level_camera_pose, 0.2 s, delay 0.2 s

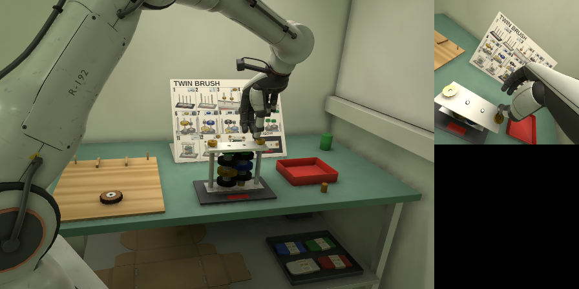R 118 289 883, 0 100 0, -23 -1 97, 38, tips 20 38 176, 34 97 178, 9 97 178, -14 57 94, -30 55 85. Base. Camera 459, 2 36 93, 100 -5 0
R530572471500600500477499597038t500500500i500500500m500500500r500500500l500500500 B500500500

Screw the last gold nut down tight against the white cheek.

R532572470500600501477499597047t498491501r500500499
